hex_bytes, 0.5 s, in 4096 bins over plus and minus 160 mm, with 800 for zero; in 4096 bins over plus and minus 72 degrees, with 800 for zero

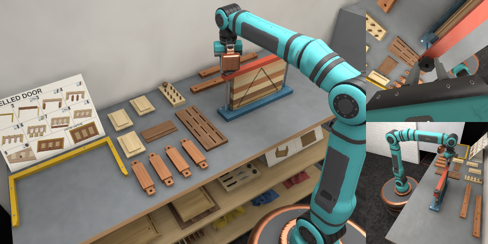R 136 652 1067, 0 100 0, 100 0 -3, 36. Base. Camera 915, -5 66 75, 100 8 0

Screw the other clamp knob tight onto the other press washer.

8088088007FE8019CEFFF800800800
